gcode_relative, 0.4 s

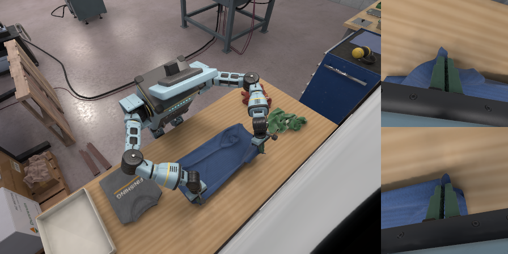R 615 -233 77, 24 0 -97, 0 -100 0, 4. L 651 247 149, 38 0 -93, 0 -100 0, 3. Base. Camera 864 -455 1207, -48 36 -80, 63 78 -3

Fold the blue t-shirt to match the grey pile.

T1 G91 G1 X23.0 Y0.1 Z-17.6 A0.1 B3.8 C0.0 S0.0
T2 G91 G1 X50.4 Y0.7 Z-43.4 A-0.2 B-3.5 C0.0 S0.0
